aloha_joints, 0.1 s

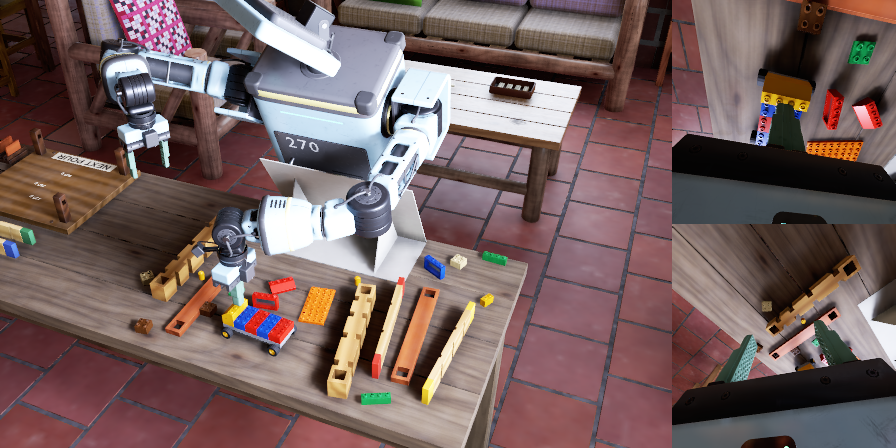R joints 148 69 -108 123 107 -97 -10, 385 -336 310, 1 -2 -100, -88 47 -2, 75. L joints 101 4 -90 72 79 -85 -25, 524 -27 94, 1 0 -100, -100 6 -1, 0. Torso joints 441. Base. Camera 1609 740 1244, -74 -34 -58, -41 91 -2
[1.770, 0.074, -1.575, 1.254, 1.386, -1.487, -0.445, 0.00, 2.584, 1.212, -1.881, 2.140, 1.872, -1.702, -0.176, 0.68, 0.441, 0.000, 0.000, 0.000]

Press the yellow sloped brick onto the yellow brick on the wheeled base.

[1.769, 0.073, -1.576, 1.253, 1.385, -1.486, -0.446, 0.00, 2.584, 1.212, -1.881, 2.140, 1.872, -1.701, -0.176, 0.68, 0.441, 0.000, 0.000, 0.000]
